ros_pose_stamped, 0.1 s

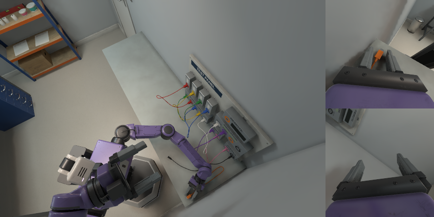R 406 62 784, 71 69 -16, -43 60 68, 94. L 548 -5 18, -33 -80 -50, -93 38 0, 37. Base. Camera 510 17 1235, -21 41 -89, 97 23 -12
right_pose: {position: {x: 0.4057, y: 0.0619, z: 0.7842}, orientation: {x: -0.008, y: 0.762, z: 0.448, w: 0.468}}
right_gripper: {position: 0.0940}
left_pose: {position: {x: 0.5483, y: -0.0050, z: 0.0181}, orientation: {x: 0.483, y: -0.718, z: 0.279, w: 0.416}}
left_gripper: {position: 0.0375}
base: {forward: 0.0000, left: 0.0000, turn_left: 0.000}

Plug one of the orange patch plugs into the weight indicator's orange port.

right_pose: {position: {x: 0.4058, y: 0.0617, z: 0.7841}, orientation: {x: -0.008, y: 0.762, z: 0.448, w: 0.468}}
left_pose: {position: {x: 0.5481, y: -0.0052, z: 0.0164}, orientation: {x: 0.485, y: -0.718, z: 0.278, w: 0.415}}
